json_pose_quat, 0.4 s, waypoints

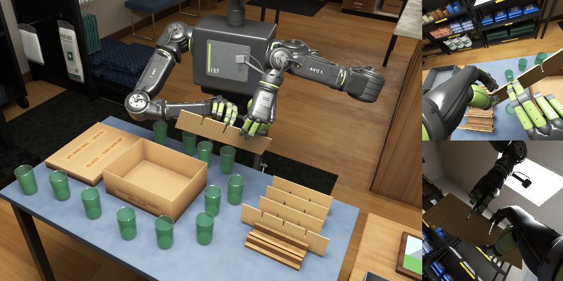R 452 98 328, 97 16 -19, 13 32 94, 61, tips 15 8 125, 24 83 125, 6 86 125, -10 42 58, -22 41 53. L 459 163 346, -7 -31 -95, -97 -20 14, 13, tips 15 -32 124, 24 -60 125, 6 -60 125, -10 -40 66, -22 -39 59. Base. Camera 1361 344 981, -77 -24 -60, -33 95 3
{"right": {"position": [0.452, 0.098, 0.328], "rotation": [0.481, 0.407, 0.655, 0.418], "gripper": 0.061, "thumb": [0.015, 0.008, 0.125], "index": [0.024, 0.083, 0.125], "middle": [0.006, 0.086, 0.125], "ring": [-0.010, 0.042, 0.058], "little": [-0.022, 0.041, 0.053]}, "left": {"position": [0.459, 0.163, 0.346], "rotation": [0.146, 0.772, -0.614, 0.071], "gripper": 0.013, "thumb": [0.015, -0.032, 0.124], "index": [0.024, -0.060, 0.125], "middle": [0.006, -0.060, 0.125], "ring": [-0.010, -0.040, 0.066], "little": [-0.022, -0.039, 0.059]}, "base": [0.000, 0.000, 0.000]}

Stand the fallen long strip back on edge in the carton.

{"right": {"gripper": 0.047, "thumb": [0.015, 0.012, 0.125], "index": [0.024, 0.082, 0.125], "middle": [0.006, 0.084, 0.125], "ring": [-0.011, 0.042, 0.058], "little": [-0.021, 0.040, 0.054]}, "left": {"position": [0.459, 0.161, 0.342], "gripper": 0.001, "thumb": [0.015, -0.038, 0.124], "index": [0.024, -0.051, 0.125], "middle": [0.006, -0.054, 0.125], "little": [-0.021, -0.039, 0.060]}}
